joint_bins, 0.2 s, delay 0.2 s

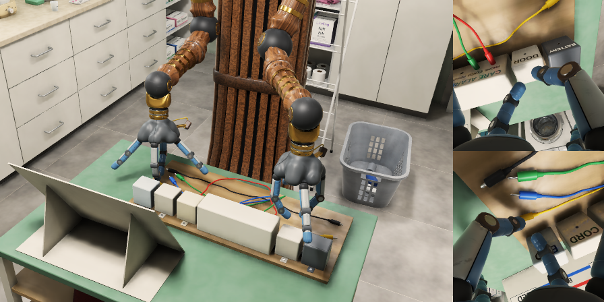R joints 41 -11 -40 99 -1 -75 -13, 547 -166 915, 27 10 -96, 95 16 28, 21, tips 0 -21 179, 146 0 158, 0 20 179, -144 0 159. L joints -46 27 71 85 -25 -85 -95, 685 285 990, 14 5 -99, -34 94 0, 21, tips 0 20 179, 146 0 157, 0 -20 179, -145 0 159. Torso joints 694. Camera 1743 361 1854, -81 -21 -55, -28 96 5

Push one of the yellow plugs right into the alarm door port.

128 128 128 128 128 128 128 27 128 128 128 128 128 128 128 128 128 128 128 128 129 128 127 124 128 131 129 28 128 128 128 128 128 128 128 128 128 128 128 128 128
